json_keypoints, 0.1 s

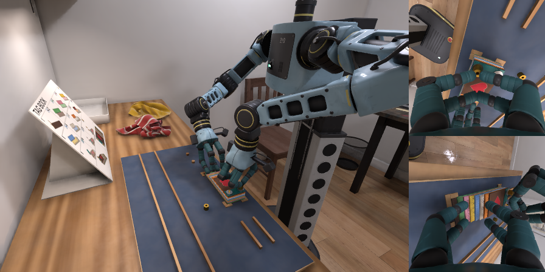R 364 217 45, -24 66 -71, -25 67 70, 28, tips 19 -22 131, 19 22 131, -19 22 131, -19 -24 131. L 314 311 51, 8 -10 -99, 76 64 0, 3, tips 19 11 109, 19 -9 109, -19 -5 107, -19 5 107. Base. Camera 454 801 440, -8 -90 -43, -100 8 2
{"right": {"points": [393.1, 138.7, 130.2, 369.8, 201.4, 27.8, 357.9, 233.5, 61.3], "thumb": [18.6, -22.1, 131.1], "index": [18.6, 21.9, 131.2], "middle": [-18.6, 22.0, 131.2], "ring": [-18.6, -23.6, 131.4]}, "left": {"points": [304.6, 322.2, 169.7, 322.9, 318.2, 50.6, 305.0, 303.1, 50.6], "thumb": [18.6, 10.7, 109.1], "index": [18.6, -8.9, 109.2], "middle": [-18.6, -5.3, 106.8], "ring": [-18.6, 5.5, 106.9]}, "base": [0.0, 0.0, 0.000]}

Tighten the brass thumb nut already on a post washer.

{"right": {"points": [391.5, 141.0, 125.0, 368.1, 203.8, 22.2, 355.7, 237.5, 58.2], "thumb": [18.6, -25.0, 132.2], "index": [18.6, 21.8, 131.1], "middle": [-18.6, 21.8, 131.1], "ring": [-18.6, -27.6, 132.4]}, "left": {"points": [302.5, 321.3, 168.1, 312.9, 307.0, 49.0, 292.9, 305.9, 49.1], "thumb": [18.6, 2.3, 103.2], "index": [18.6, 1.5, 100.3], "middle": [-18.6, 2.3, 100.9], "ring": [-18.6, -1.7, 101.1]}, "base": [0.0, -0.1, 0.000]}
